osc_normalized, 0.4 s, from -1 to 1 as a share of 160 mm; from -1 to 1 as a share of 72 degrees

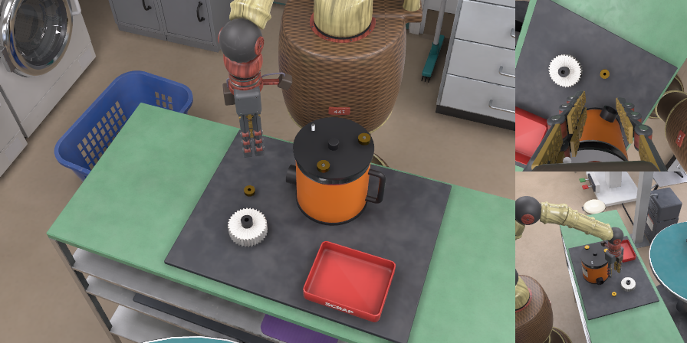R 549 -194 1082, 1 0 -100, -98 -20 0, 46. Base. Camera 1472 -16 2124, -62 -12 -78, -10 99 -7

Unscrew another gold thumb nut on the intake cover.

[0.170, 0.466, 0.273, -0.003, -0.002, -0.619, 0.31, 0.000, 0.000, 0.000]
